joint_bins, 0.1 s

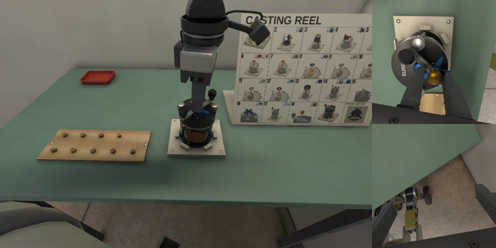R joints 130 64 -103 95 -71 112 -148, 400 -357 1075, 0 0 -100, 0 -100 0, 110. L joints 136 30 -119 110 126 -76 163, 376 105 999, 0 0 -100, -99 -14 0, 26. Torso joints 328. Base. Head 22 45. Camera 115 30 1203, 65 26 -71, 37 -93 0

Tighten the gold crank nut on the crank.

128 128 128 128 128 128 128 255 128 128 128 128 128 128 128 60 128 128 128 128 128 128
